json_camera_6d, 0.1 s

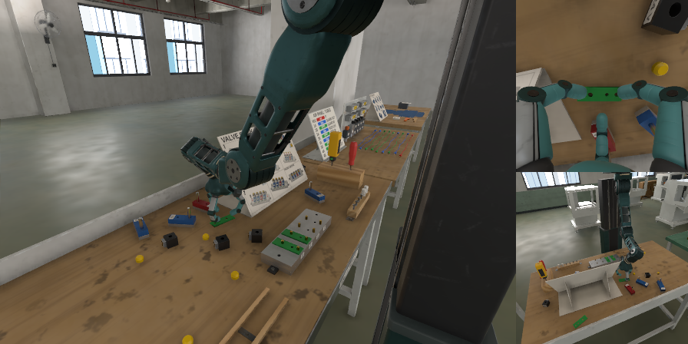R -119 146 870, -1 93 38, -98 6 -18, 50, tips 0 -33 138, 29 17 138, -29 17 138. Base. Camera 493, 1 -93 -38
{"arm": {"position": [-0.119, 0.146, 0.870], "rotation": [0.189, 0.373, -0.909, -0.982, 0.062, -0.179], "gripper": 0.050, "thumb": [0.000, -0.033, 0.138], "index": [0.029, 0.017, 0.138], "middle": [-0.029, 0.017, 0.138]}, "base": [0.000, 0.000, 0.000]}

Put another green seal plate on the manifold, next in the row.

{"arm": {"position": [-0.119, 0.148, 0.871], "rotation": [0.188, 0.373, -0.908, -0.982, 0.061, -0.178], "gripper": 0.050, "thumb": [0.000, -0.033, 0.138], "index": [0.029, 0.017, 0.138], "middle": [-0.029, 0.016, 0.138]}, "base": [0.000, 0.000, 0.000]}
